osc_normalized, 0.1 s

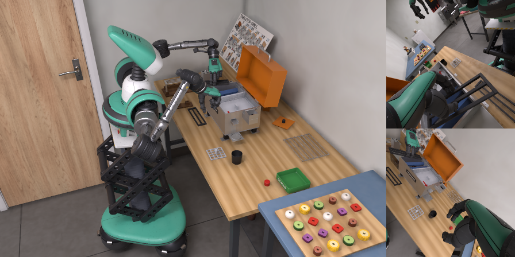R 309 -366 399, 0 0 -100, 94 33 0, 34, tips 15 22 125, 24 71 125, 7 71 125, -10 40 66, -21 39 59. L 503 135 234, -1 -2 -100, 23 97 -2, 26, tips 14 -25 124, 23 -66 125, 6 -66 125, -10 -43 56, -22 -42 51. Base. Camera -132 -1656 1265, 22 78 -58, 95 -30 -4

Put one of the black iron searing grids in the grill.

[0.000, 0.000, 0.000, 0.000, 0.000, 0.000, 0.30, 0.000, 0.000, 0.000, 0.000, 0.000, 0.000, 0.000, 0.000, 0.000, 0.000, 0.000, 0.000, 0.000, 0.000, 0.000, 0.104, -0.009, -0.016, -0.001, 0.000, 0.105, 0.77, 0.000, 0.000, 0.000, 0.000, 0.000, 0.000, 0.000, 0.000, 0.000, 0.000, 0.000, 0.000, 0.000, 0.000, 0.000, 0.000, 0.000, 0.000]
